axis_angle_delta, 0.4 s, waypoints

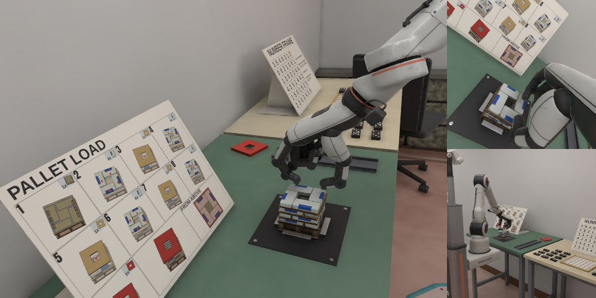R 543 241 89, 0 0 -100, 100 -4 0, 23, tips 24 36 155, 24 97 156, 9 63 97, -14 58 85, -31 57 77. Base. Camera 419 872 483, 41 -81 -42, -90 -42 -9

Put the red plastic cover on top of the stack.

position: 10.1 -13.0 -1.7; rotation: -0.01 0.01 -1.00 8.4; gripper: 2.3; thumb: 0.0 0.0 0.0; index: 0.0 0.0 0.0; middle: 0.0 -0.1 0.8; ring: 0.0 -0.1 0.8; little: 0.1 -0.1 0.7
base: 0.0 0.0 0.0
